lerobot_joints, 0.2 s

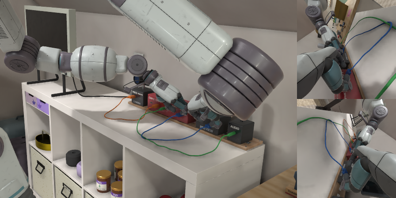R joints 37 52 -51 99 65 -25 -66, 665 -231 59, 61 -5 -79, 14 99 5, 17, tips 24 31 133, 25 84 136, 9 54 85. L joints 46 25 -58 88 58 -37 -70, 692 -82 58, 60 -15 -79, 16 99 -7, 17, tips 24 -32 133, 26 -83 135, 9 -55 85. Torso joints 544. Camera -396 -849 493, 73 63 -28, 66 -75 3
{"right_j1.pos": 36.6, "right_j2.pos": 52.4, "right_j3.pos": -51.2, "right_j4.pos": 98.9, "right_j5.pos": 65.1, "right_j6.pos": -25.0, "right_j7.pos": -65.6, "right_grip.pos": 14, "right_thumb_x.pos": 24.4, "right_thumb_y.pos": 31.2, "right_thumb_z.pos": 133.4, "right_index_x.pos": 25.5, "right_index_y.pos": 83.5, "right_index_z.pos": 135.6, "right_middle_x.pos": 8.8, "right_middle_y.pos": 53.8, "right_middle_z.pos": 85.5, "left_j1.pos": 46.1, "left_j2.pos": 24.5, "left_j3.pos": -57.9, "left_j4.pos": 88.4, "left_j5.pos": 57.6, "left_j6.pos": -36.7, "left_j7.pos": -70.4, "left_grip.pos": 14, "left_thumb_x.pos": 24.3, "left_thumb_y.pos": -31.8, "left_thumb_z.pos": 132.8, "left_index_x.pos": 25.7, "left_index_y.pos": -83.5, "left_index_z.pos": 134.6, "left_middle_x.pos": 8.7, "left_middle_y.pos": -55.2, "left_middle_z.pos": 84.9, "t1.pos": 544.3}

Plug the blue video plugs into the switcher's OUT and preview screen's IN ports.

{"right_j1.pos": 34.4, "right_j2.pos": 54.1, "right_j3.pos": -49.4, "right_j4.pos": 103.3, "right_j5.pos": 61.0, "right_j6.pos": -26.0, "right_j7.pos": -61.0, "right_grip.pos": 13, "right_thumb_x.pos": 24.5, "right_thumb_y.pos": 33.3, "right_thumb_z.pos": 133.4, "right_index_x.pos": 25.4, "right_index_y.pos": 84.0, "right_index_z.pos": 135.5, "right_middle_x.pos": 8.8, "right_middle_y.pos": 53.8, "right_middle_z.pos": 92.5, "left_j1.pos": 44.8, "left_j2.pos": 26.2, "left_j3.pos": -57.2, "left_j4.pos": 93.3, "left_j5.pos": 54.6, "left_j6.pos": -38.5, "left_j7.pos": -66.6, "left_grip.pos": 14, "left_thumb_x.pos": 23.9, "left_thumb_y.pos": -33.0, "left_thumb_z.pos": 133.6, "left_index_x.pos": 25.6, "left_index_y.pos": -83.9, "left_index_z.pos": 134.6, "left_middle_x.pos": 8.7, "left_middle_y.pos": -55.2, "left_middle_z.pos": 91.9, "t1.pos": 544.4}
